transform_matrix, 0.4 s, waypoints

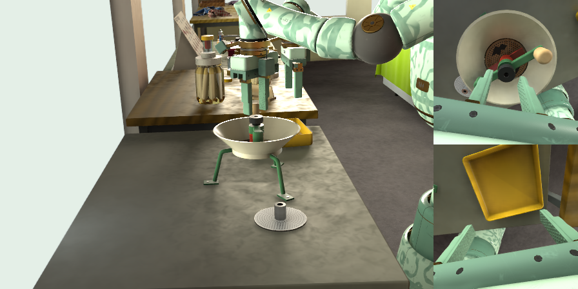R 379 -310 152, 0 0 -100, 0 -100 0, 110. L 530 -19 185, 0 0 -100, -77 -64 0, 43. Base. Camera 697 1125 494, -6 -94 -32, -100 8 -5
right matrix: 1.000 0.000 -0.001 0.379 0.000 -1.000 0.001 -0.310 -0.001 -0.001 -1.000 0.152; gripper: 0.110
left matrix: 0.637 -0.771 0.003 0.530 -0.771 -0.637 0.004 -0.019 -0.001 -0.005 -1.000 0.185; gripper: 0.043
base: 0.000 0.000 0.000

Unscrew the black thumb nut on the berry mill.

right matrix: 1.000 -0.001 -0.001 0.379 -0.001 -1.000 0.000 -0.310 -0.001 0.000 -1.000 0.152
left matrix: 0.634 -0.774 0.006 0.529 -0.774 -0.634 0.002 -0.021 0.002 -0.006 -1.000 0.160
